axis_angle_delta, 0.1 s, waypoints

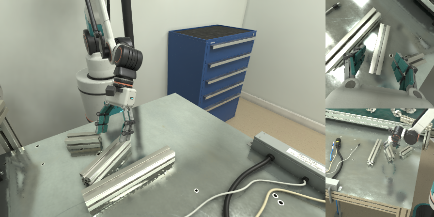R 531 -164 105, 23 -44 -87, -89 -47 0, 86. Camera 1012 -310 505, -68 50 -54, 59 81 0

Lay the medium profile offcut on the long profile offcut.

position: 0.0 -0.1 -0.2
